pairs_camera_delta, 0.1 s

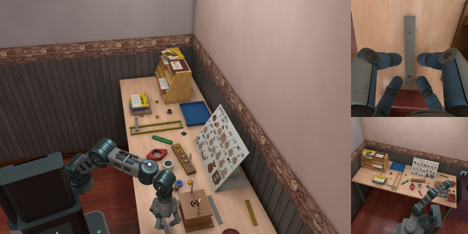R -45 457 1257, -1 79 61, 90 28 -35, 43, tips 0 -31 158, 31 0 158, 0 31 157, -31 0 157. Base. Camera 1184, 1 -79 -61

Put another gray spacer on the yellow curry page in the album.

position x=+1 y=+19 z=+13 rotation rx=-0.1 ry=-0.2 rz=+0.0 grip=+1 thumb thumb_x=+0 thumb_y=+1 thumb_z=+0 index index_x=+0 index_y=+0 index_z=+0 middle middle_x=+0 middle_y=+0 middle_z=+0 ring ring_x=+0 ring_y=+0 ring_z=+0 | base forward=+0 left=+0 turn_left=+0.0
